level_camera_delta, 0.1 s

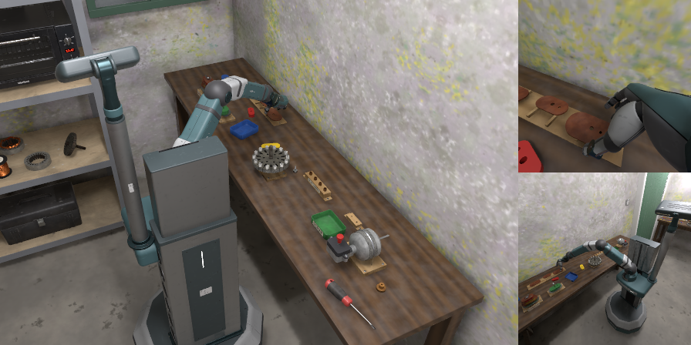R 80 1185 1951, -21 87 45, 91 0 42, 54, tips 16 0 124, 15 93 126, 6 44 74. Base. Camera 2035, 0 63 78, 100 0 0

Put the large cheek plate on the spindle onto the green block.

R497514505500500500499t500500500m500500500 B500500500
